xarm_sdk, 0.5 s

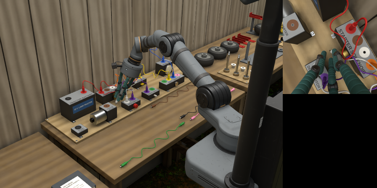R 742 -44 55, 19 34 -92, 94 21 27, 21. Base. Camera -398 932 937, 61 -61 -50, -70 -71 1
arm.set_servo_cartesian([742.3, -43.9, 54.6, 163.6, -15.9, 107.3])
arm.set_gripper_position(140)
base.move(0.0, 0.0, 0.0)

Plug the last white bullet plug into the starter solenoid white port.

arm.set_servo_cartesian([752.3, -43.2, 38.0, 163.5, -15.9, 107.2])
